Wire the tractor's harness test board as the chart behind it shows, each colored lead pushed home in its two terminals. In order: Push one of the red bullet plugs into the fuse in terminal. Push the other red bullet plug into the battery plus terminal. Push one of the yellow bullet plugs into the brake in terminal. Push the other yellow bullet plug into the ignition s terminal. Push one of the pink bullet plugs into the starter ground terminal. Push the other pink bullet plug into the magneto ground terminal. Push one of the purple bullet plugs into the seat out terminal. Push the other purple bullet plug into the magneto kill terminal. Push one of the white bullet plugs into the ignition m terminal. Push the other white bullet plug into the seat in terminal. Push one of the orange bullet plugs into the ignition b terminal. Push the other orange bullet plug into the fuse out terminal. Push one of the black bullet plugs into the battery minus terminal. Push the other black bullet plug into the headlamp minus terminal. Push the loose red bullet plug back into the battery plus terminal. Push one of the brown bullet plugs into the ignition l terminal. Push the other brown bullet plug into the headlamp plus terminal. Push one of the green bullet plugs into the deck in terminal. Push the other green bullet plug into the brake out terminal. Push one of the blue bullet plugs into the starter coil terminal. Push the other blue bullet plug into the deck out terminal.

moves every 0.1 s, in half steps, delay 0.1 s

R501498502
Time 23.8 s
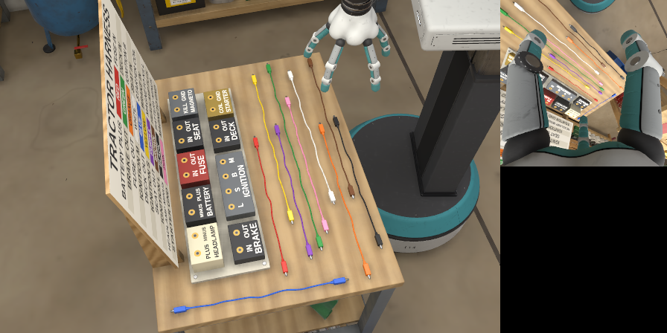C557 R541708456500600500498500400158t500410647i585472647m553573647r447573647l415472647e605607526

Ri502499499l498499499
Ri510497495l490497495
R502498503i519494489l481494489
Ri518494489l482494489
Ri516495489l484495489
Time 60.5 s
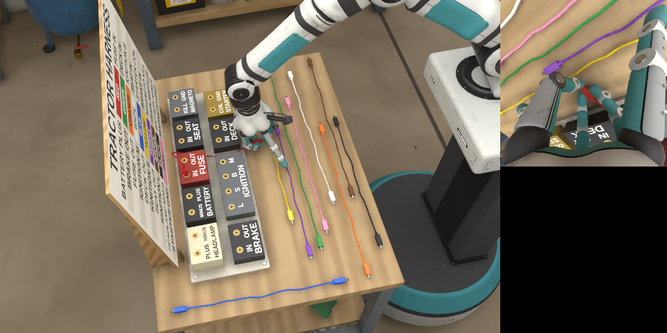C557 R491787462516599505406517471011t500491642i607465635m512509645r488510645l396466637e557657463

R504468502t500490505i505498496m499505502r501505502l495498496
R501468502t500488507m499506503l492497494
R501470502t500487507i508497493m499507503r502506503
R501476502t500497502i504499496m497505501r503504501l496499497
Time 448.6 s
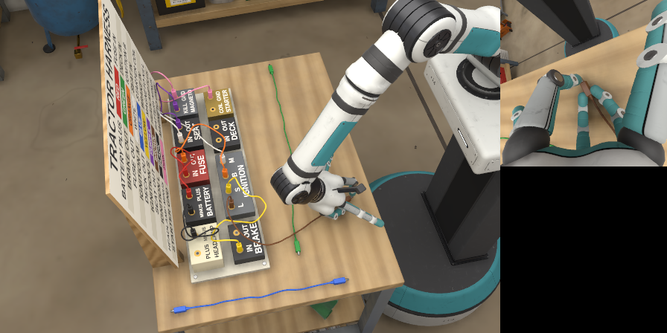C557 R545787414557576530432565465022t500482646i612463630m513515647r487515647l387463629e565661430

R502488503t500501500i500500499m498499499r503499499l500500499
R502480503t500498501i501500499m498500500
R502472503m497502501r503501501
R501468502m496501500l496499496
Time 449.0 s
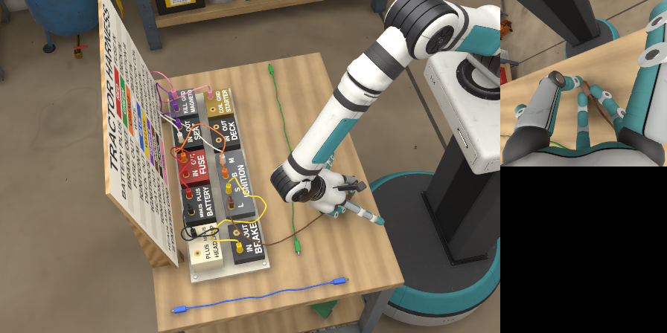C557 R545783415557576530432565465021t500483646i612464629m513514647r488514647l391464633e566658430

R501468502r504500500l496499496
R501470502
R501476502m495499498r505499498
R502482503r505499498
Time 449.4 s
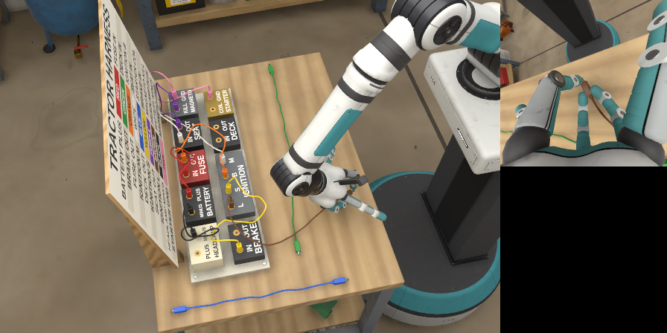C557 R545777414557576530432564465021t500483646i613463629m512515648r488515648l391465632e569654432

R502490503
R501494502m494499498r506499498
hold
hold
hold
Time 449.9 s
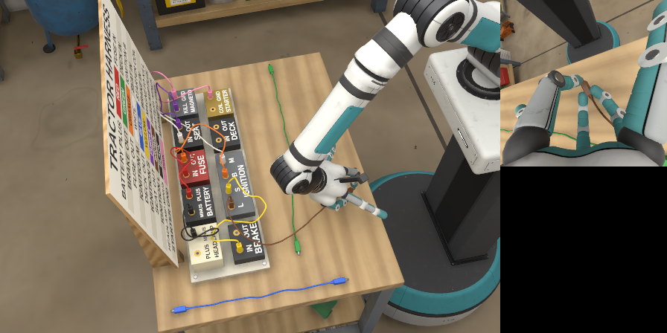C557 R545776414557576530432565465021t500483646i613463629m512515647r488515647l391465632e569654432

R491482497494504509500m493499497r507499497
R476464490489506519500
R457456483488506525500
R439456474489506527500m492499497r508499497
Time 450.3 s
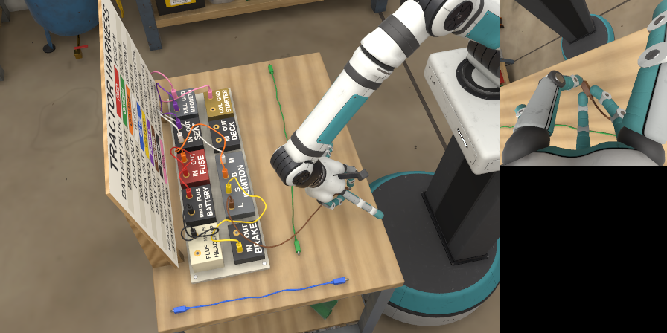C557 R539770412549584523424554464020t500483646i613463629m512514647r488514647l391465632e573648435

R423456465489506527500m492499498
R417456462487506528500
R413458460487506528500
R413458460487506528500m491499497r509499497
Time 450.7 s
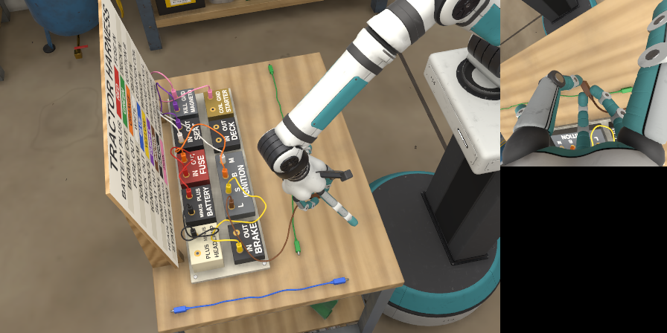C557 R517760401529595512412531464020t500483646i613463629m512514647r488514647l391465632e575646437

R414460459487506528500r509499498
R414462459489508529500
R412464458490508528500m491499497
R412466458490506528500m490499497r510499497
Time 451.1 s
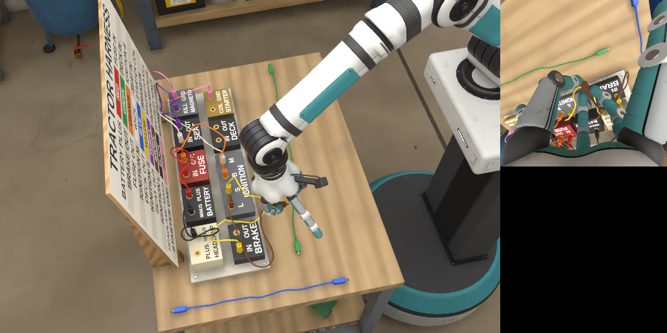C557 R497752391509600503406509467020t500483646i613463629m512514647r488514647l391465632e573648436

R412468458489506529500
R412468458489506529500
R412472458491506530500
R409478458491506530500r511498496
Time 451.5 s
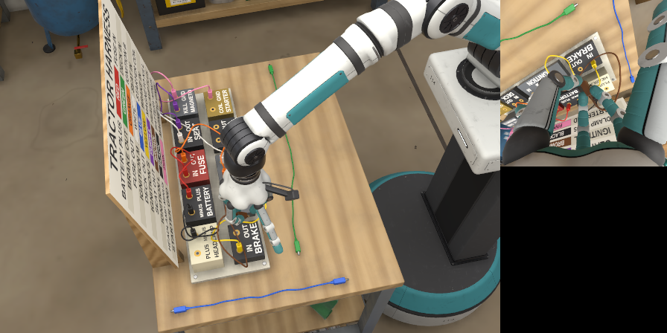C557 R479747383490599497405489471020t500483646i613463629m512515647r488515647l391465632e570653433

R409492458491506530500m489498496
R415510463491506530500
R441550477491506530500
R468582492492506532500m488498496
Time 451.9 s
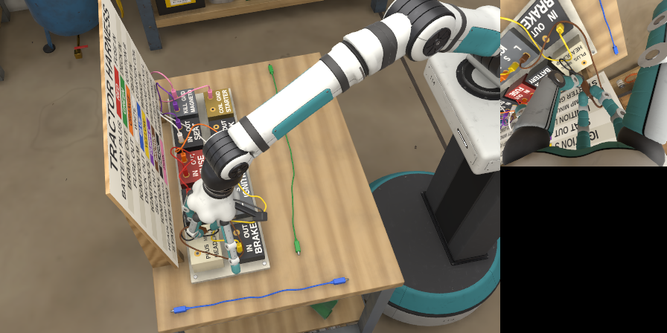C557 R460750375469595492408468477020t500483646i613464629m512515647r489514647l391465632e564661429

R487584499492506532500
R498566501491506530500r512498495
R504544502494506526500m488498496
R507524503495504518500
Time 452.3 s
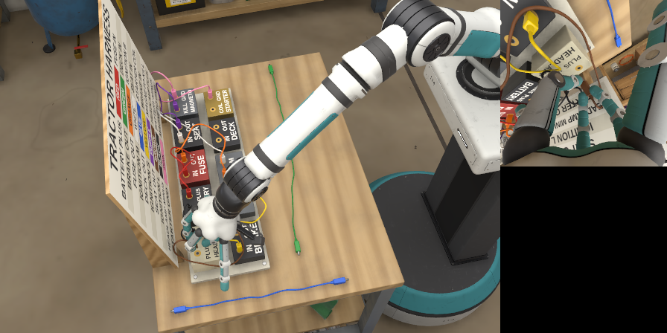C557 R457765374449585490416448483020t500483646i613464629m512514647r489514647l391465632e565661428

R506510501
R504502502499500503500m487498495
R502500503
Rr513499495
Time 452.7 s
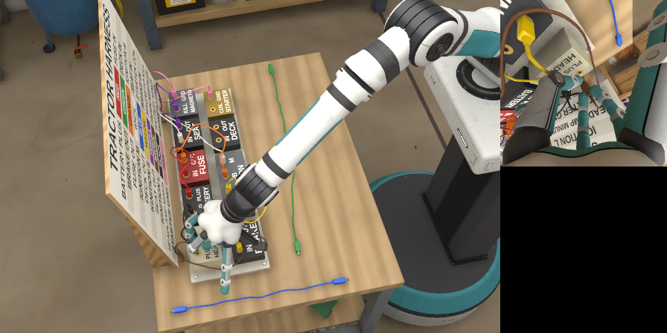C557 R457766374445583489418444484020t500483646i613464629m511514647r489514647l391465632e566661428

Rm487498495
hold
R501500502m486498495
R496506501
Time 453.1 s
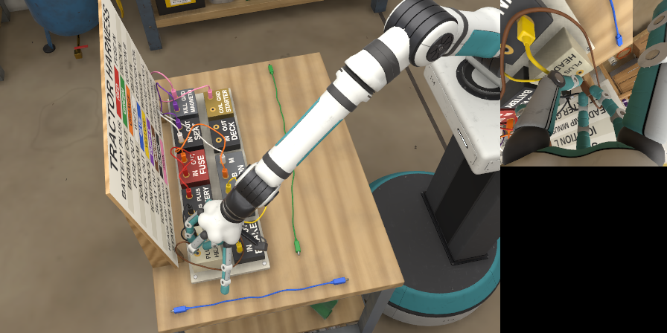C557 R457766374445583489418444484020t500483646i613464629m511514647r489514647l391465632e566661428

R492512498
R494514499r514499495
R498508501
R502504503
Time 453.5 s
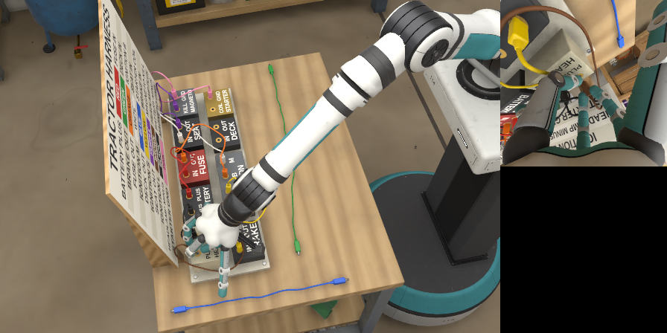C557 R456769373445583489418444484020t500483646i613464629m511514647r489514647l391465632e564664427

R502504503
R505504504m485498494
R509504506502500499500r515498495
R509500506504500488500
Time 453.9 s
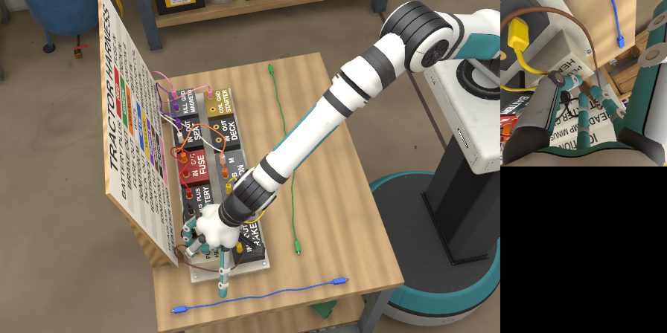C557 R456770374445583489418444484021t500483646i613464629m511515647r489515647l391465632e564664427

R506498506505500472500t500499501
R505498504506500467500
R505498504506500467500m485496494r515496494
R505498504505500465500
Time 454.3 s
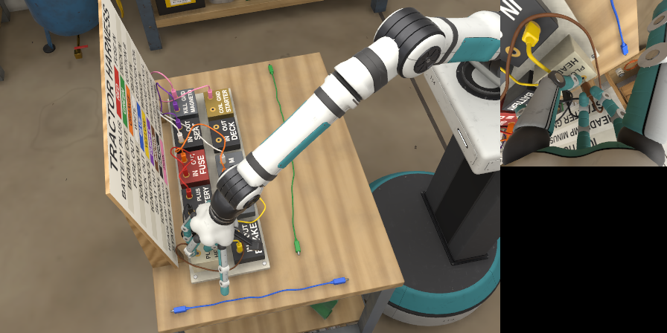C557 R457769374464593493409463483022t500482647i613464629m511516647r489516647l391465632e561670427

R507498503505500465500t500501499m484495493r516495493
R507498503506500469500
R504498502505498472500m484494493r516494493
R505498504504498478500
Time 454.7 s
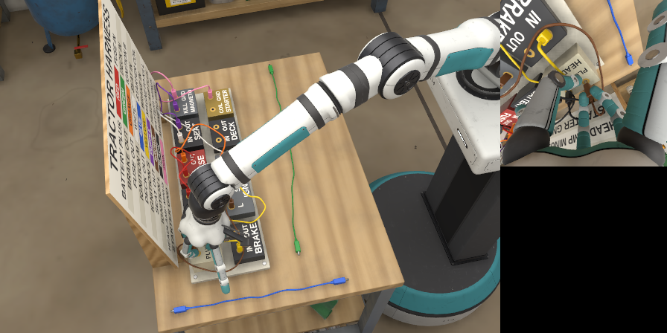C557 R458768374486599497403486481022t500483646i613464629m511516647r489516647l391465632e554685425

R506500506503500486500m484494493
Rr516493492
Rm484494492
Rr517493492
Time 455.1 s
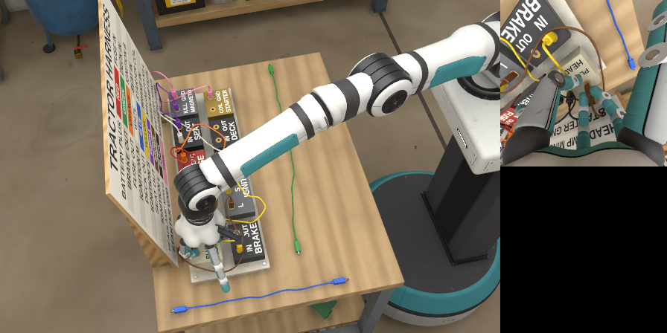C557 R458768374491600498402491481021t500483646i613464629m511515647r489515647l391465632e553693425

Rm484494492
hold
R507502503r517494491
R507504503m483494492
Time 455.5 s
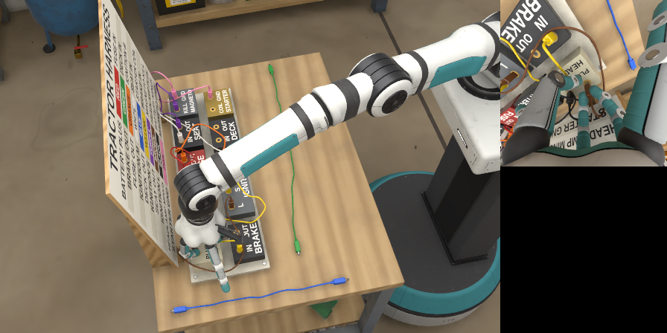C557 R458768374491600498402491481020t500483646i613464629m511514647r489515647l391465632e553693425

Rr517494491
R505504504
hold
R506504506
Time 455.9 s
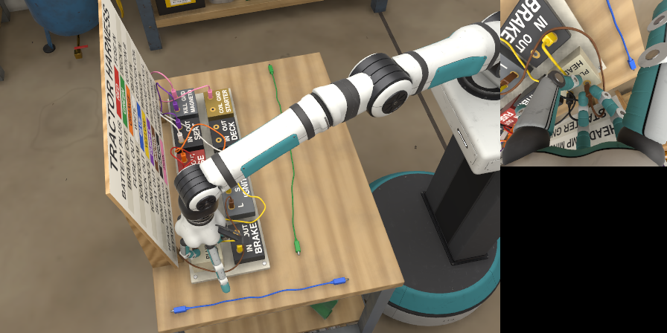C557 R458768374491600498402491481019t500483646i613464629m511514647r489514646l391465632e553693425

R508506504m482495492r517495492
hold
Rm482496492
hold
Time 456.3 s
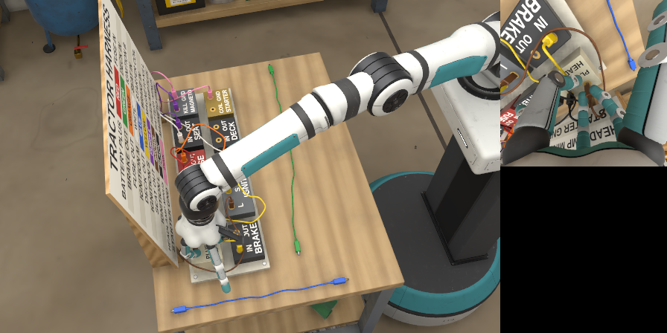C557 R459768374491600498402491481019t500483646i613464629m511513646r489513646l391465632e553692425

R506506506
Rr518496492
R508506504m482497493
Rm481497493r518496493
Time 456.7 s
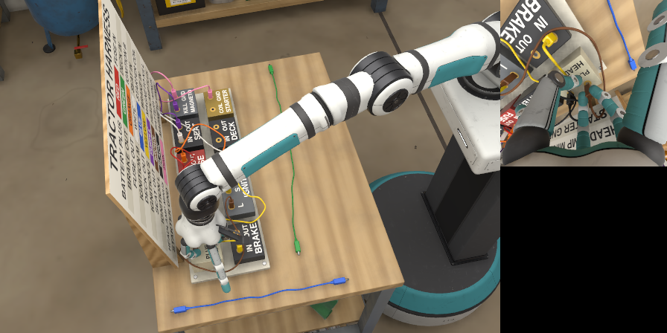C557 R459769374491600498402491481018t500483646i613464629m511513646r489513646l391465632e553692425

hold
Rr518497493
R505508504
Rm481498492
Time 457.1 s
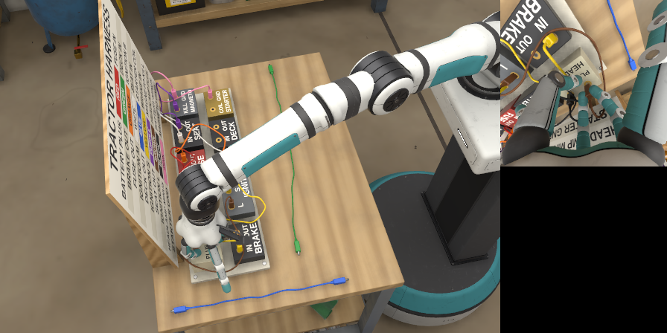C557 R459769374491600498402491481019t500483646i613464629m511513647r489514647l391465632e553692425

Rr519497492
hold
Rm481498493
hold
Rm480499493
hold
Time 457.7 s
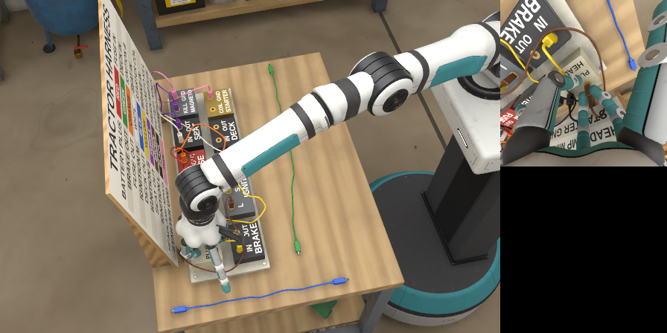C557 R459769374491600498402491481019t500483646i613464629m511514647r489514647l391465632e553692425

R508510504r519498492
R508512504
R505512504
R505514504
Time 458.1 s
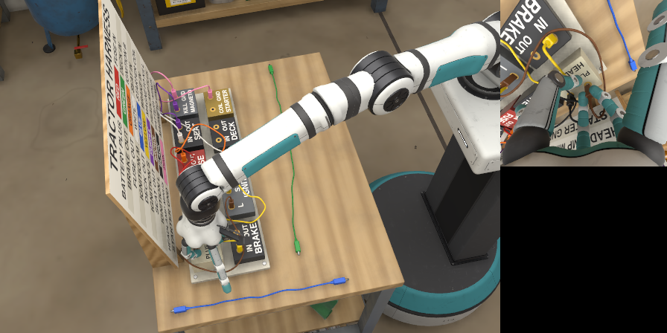C557 R459769374491600498402491481019t500483646i613464629m511514646r489514646l391465632e553692425

R505516504
R506516506r520498493
R508518504
Rm479500493
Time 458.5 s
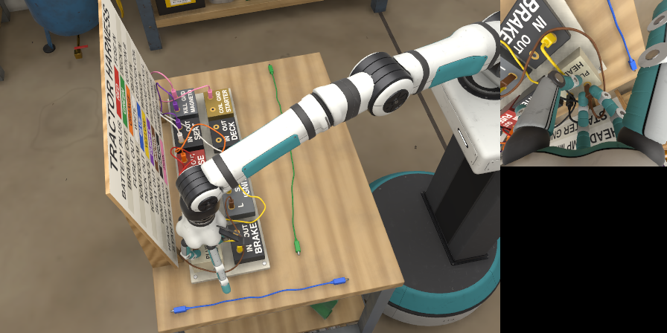C557 R459769374490600498402490481019t500483646i613464629m511513646r489514646l391465632e553692425

R508518504
R508514504
Rr521498492
hold
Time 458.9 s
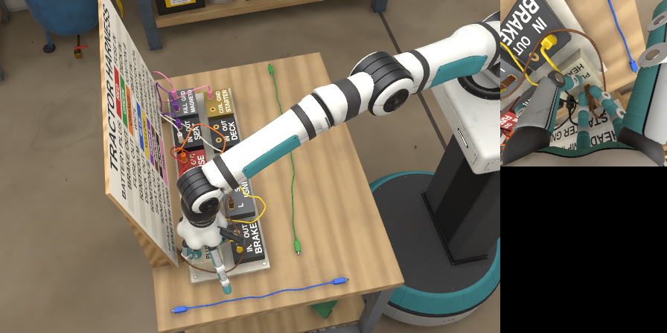C557 R459770374491600498402490481019t500483646i613464629m511514647r489514647l391465632e553692425

Rr521498492
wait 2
R506502506
R506496506
R505494504
R505492504r521497491
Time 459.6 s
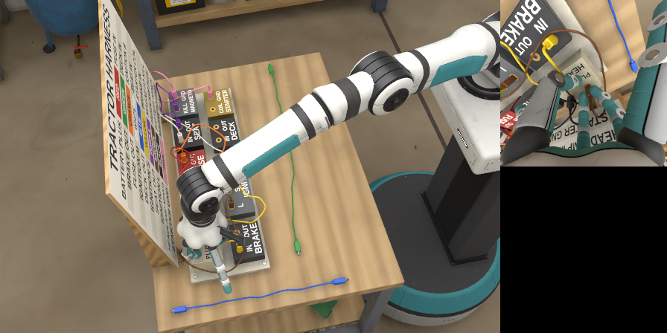C557 R459770374492600498402491481021t500483646i613464629m511515647r489515647l391465632e553692425

Rm479498491r522497491
hold
Rr522496490
Rm478497490
Rt500498501m479497490r521496490
R511500505t500495500m481500490r518499490
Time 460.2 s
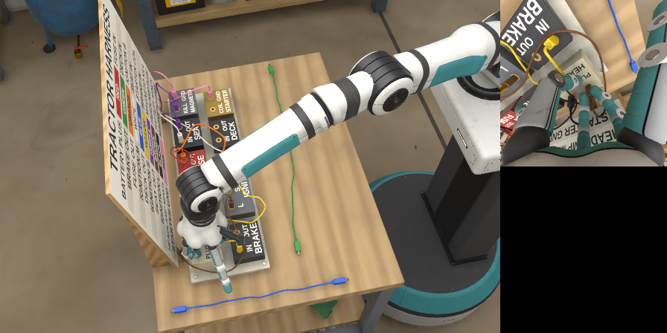C557 R459770374492600499402492481022t500483646i613464629m511516648r489516648l391465632e553691425

R516506506t500491500m484504490r516503490
R516508506t500489500m487507491r513506491
R516504506500500500500t500488500m490508492r509507492
R513502505t500486500m493510493r506509493
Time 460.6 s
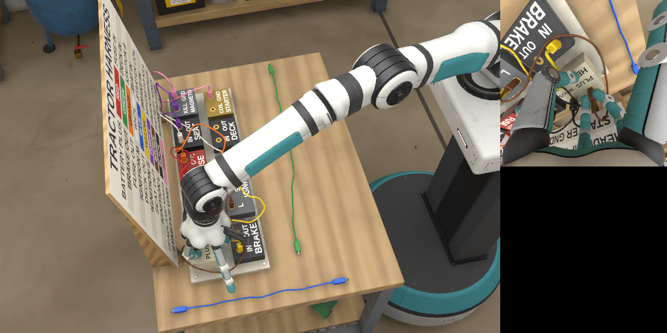C557 R462771375491600498402491481040t500472646i613464629m512526644r489526645l391465632e554686425

R511500505t500486500m494510495r503508495
R511498505t500488500m495509497r502506497
R511498505t500491500m496506499r500504499
R511496505m498504500r499502500
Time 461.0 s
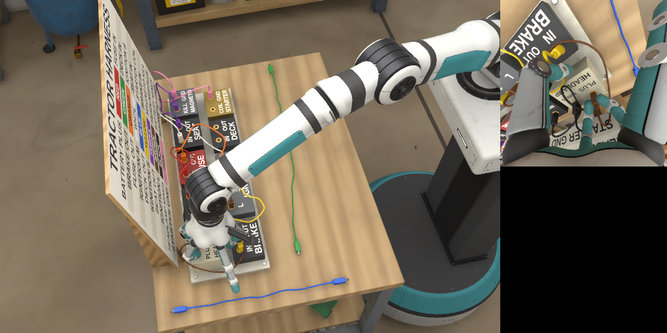C557 R464772375492600498402492481062t500458646i613464629m512536642r487535642l391465632e555683425

R511498505t500498500m499502501r499500501
R511500505m500500502r498499502
R511500505t500501501m501499503r497498503
Rt500502501m502497503r497497503
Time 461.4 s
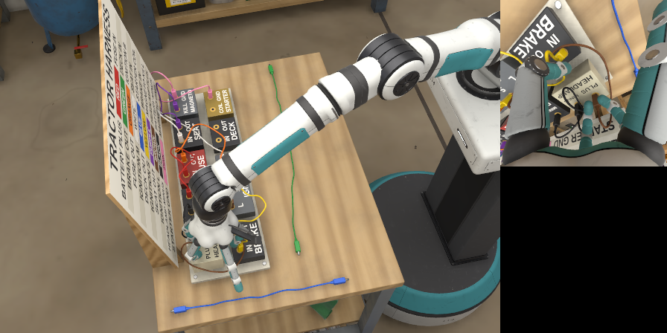C557 R465772376492600498402492481065t500457646i613464629m513538644r485535644l391465632e556680426

R505500504t500503501m503496502r494496503
Rm506495502r494496502
Rt500502500m507495501
R504494502t500502500m506496500r497498500l496498496
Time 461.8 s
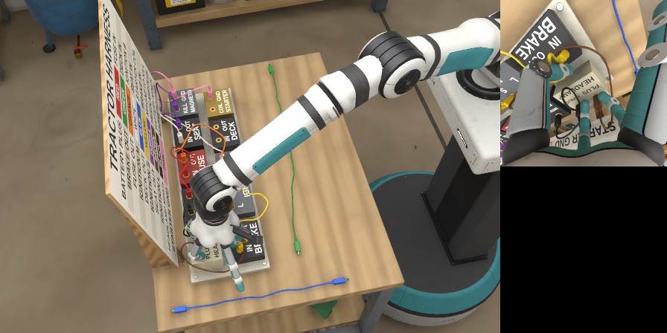C557 R466772376492600499402492481061t500461647i613464629m519533647r478532647l391465632e556680426

R507490503r498498500
R507478503
R505468504r500499500
R504476502r501500500
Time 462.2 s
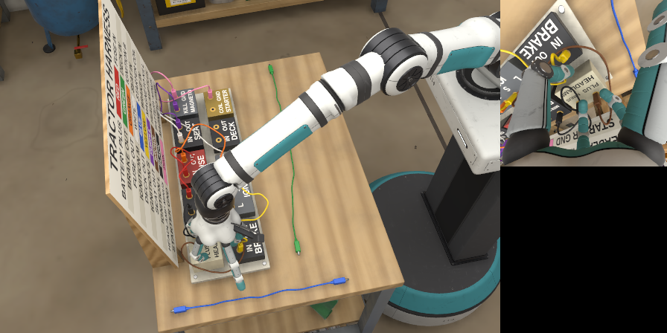C557 R467768376492600498402492481059t500463647i613464629m522530646r477530647l389464631e557677426

Rr501501500
R501498502
hold
hold
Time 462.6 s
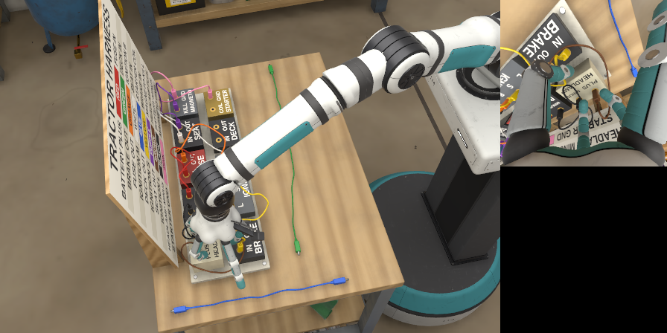C557 R467767376492600498402492481059t500463647i613464629m522530646r478531647l388463630e557677426

R503476508501490494500t500502500m499499500r501498500l499500499
R503454512502480489500t500505500m497496500r503496500
R505436525502476489500t500505500m495494500r503496500
R510430544504476488500t500505500m497497500r503496500
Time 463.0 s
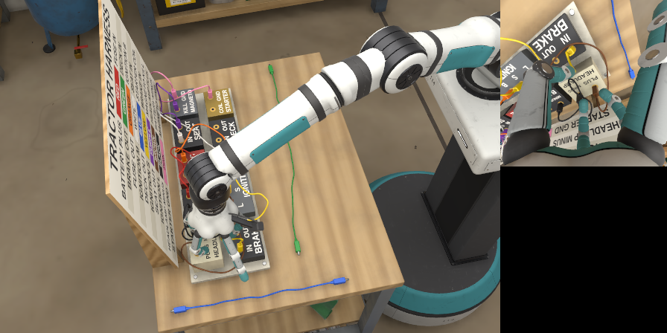C557 R467757380499600500406499467050t500467647i613464629m519527646r480527647l390464631e557676428

R516434566505476487500t500505500m497496500r503496500
R520450583505476487500t500504500m498497500r503496500
R523466595507474488500t500508497i498500502m496494498r504494498l499500499
R524480600508474487500t500501500i500499500m500499500r501499500l498499498
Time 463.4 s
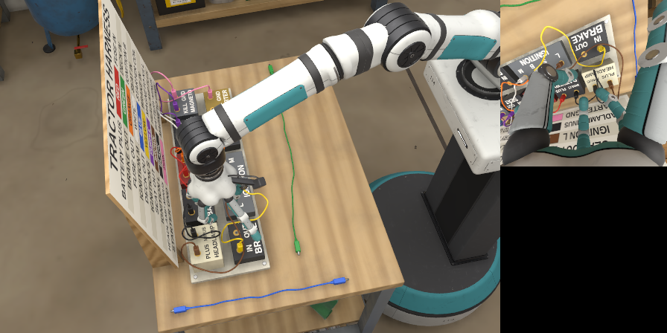C557 R471748395507600504413508452041t500472646i613463629m517523646r483523646l390464632e558666435

R524490600508476487500t500503499i499500500m499498499r502498499
R524498600508476487500t500508497i498501502m496494497r505493497l500500499
R524502600509476489500t500501500i500501500m500500501r500499500l498499498
R524506600510476491500t500496501i501500499r499502501l497499497
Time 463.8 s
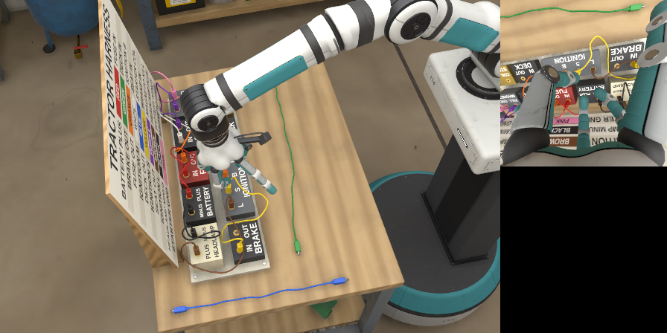C557 R477748420515598513426520435031t500478644i612464630m515520645r486519645l391464633e560658443

R524510600510474491500r497504502l497499497
R524512600510474491500l497499497
R523514598512476489500t500499501l497499497
R524516597513476491500
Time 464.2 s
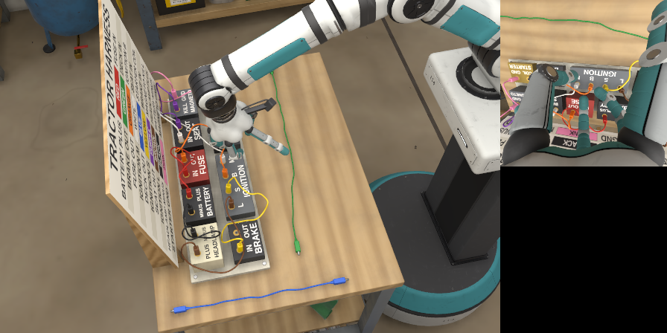C557 R481750439518596522440529425039t500472646i612464629m516522647r484522646l390464631e562654450

R524518597512476492500
R526520599512474492500
R523520598513474494500
R524522597514476495500
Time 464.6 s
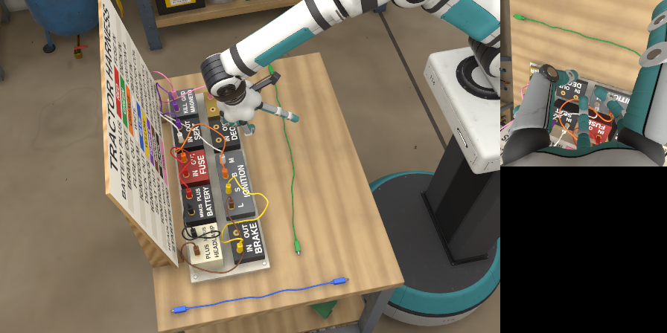C557 R486755461518592534457539418039t500472647i612464629m516522647r484522646l389463630e564650456

R524522597514476495500
R524522597514476495500
R523524595514476495500
R523526595515474497500
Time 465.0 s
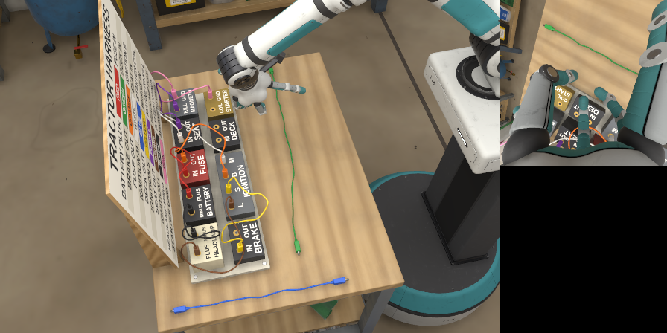C557 R491760482514588546475548416039t500472647i612464629m516522647r484522646l389463630e566647461

R523526595515474497500
R525528594515476497500
R522530594514476500500
R522532594514474500500
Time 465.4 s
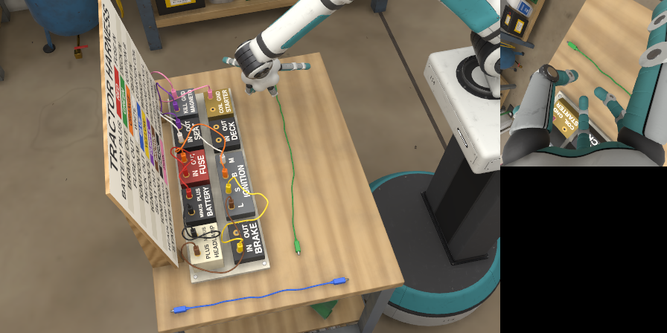C557 R496767504506582557492558419039t500472647i612464629m516522647r484522646l389463630e567646467

R524534592514474500500
R520538588516476502500
R517540575514476503500
R513540559514476503500
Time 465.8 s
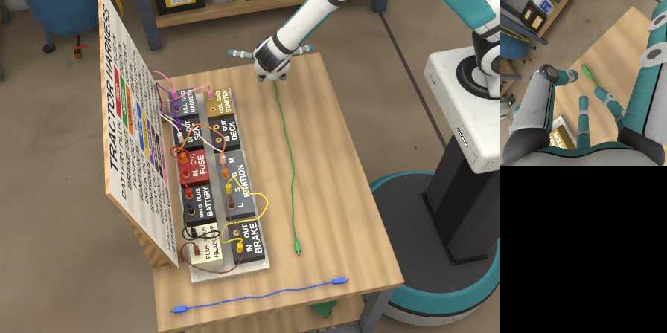C557 R500775523494575565507566425039t500472647i612464629m516522647r484522646l389463630e566647474

R507530536512480504500
R502520518509484503500
R502510506
R501504502
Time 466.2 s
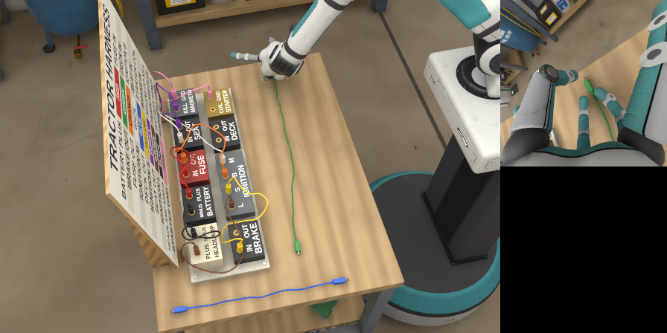C557 R500780528486571569515571431039t500472647i612464629m516522647r484522646l389463630e564650477

hold
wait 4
R502498499
hold
hold
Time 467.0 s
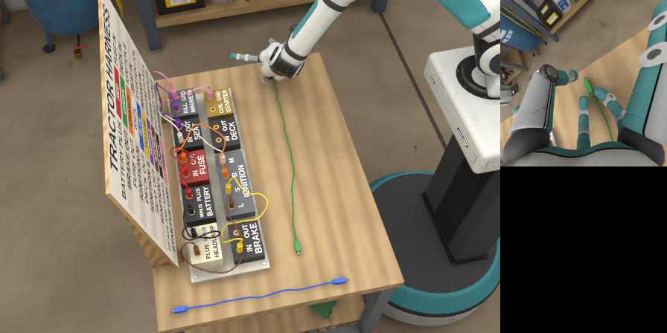C557 R500780528486571569515571431039t500472647i612464629m516522647r484522646l389463630e564650477

hold
R501510504500498500500
R497520509
R496520512500496500500
R495516511
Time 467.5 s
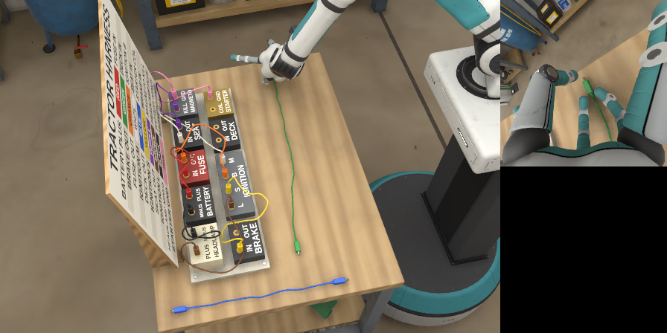C557 R500783529485571569516571431039t500472647i612464629m516522647r484522646l389463630e562652478

R499512506
R501510502
hold
hold
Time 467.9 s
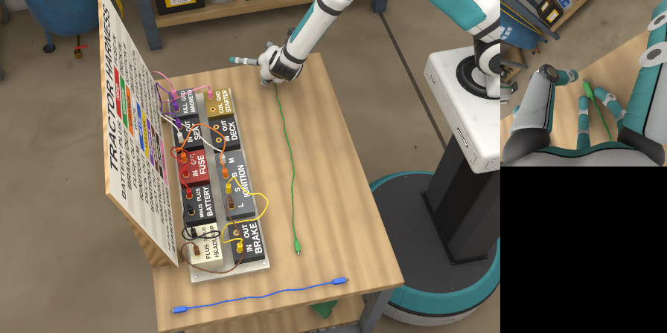C557 R499786530484571569516571431038t500472647i612464629m516521646r484521646l389463630e561654478

R501502502m500503501r499502501
Rr499503501
Rt500502500m499501501r500501501l499500499
R501504502t500505500m497498501r502498501
R501506502t500505500
R502508503t500505500m497498501r502498501
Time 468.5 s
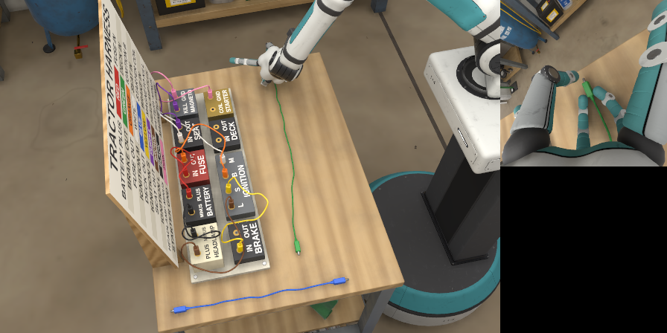C557 R499786530484571569516571431030t500476647i612464629m514517646r486518646l390464631e560654478

R504508502t500505500m497498501r503498501
Rt500504498i500500501m498500499r502500500
Rt500511494i497501503m494495496r506496496l501500500
Rt500501500i501500500m499502501r502502501l497499497
